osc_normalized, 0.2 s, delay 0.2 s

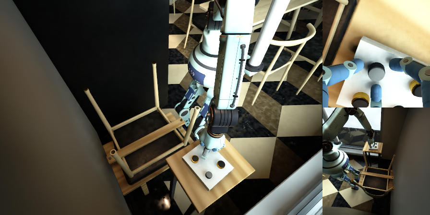R 305 389 43, 0 0 -100, 0 100 0, 44, tips 0 -30 146, 26 15 146, -26 15 146. Base. Camera 619 564 740, -29 -53 -79, -86 51 -2

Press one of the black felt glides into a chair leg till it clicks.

[0.000, 0.000, 0.000, 0.000, 0.000, 0.000, 0.49, 0.000, 0.025, 0.000, -0.026, -0.018, 0.003, 0.021, -0.014, -0.001, 0.000, 0.000, 0.000]
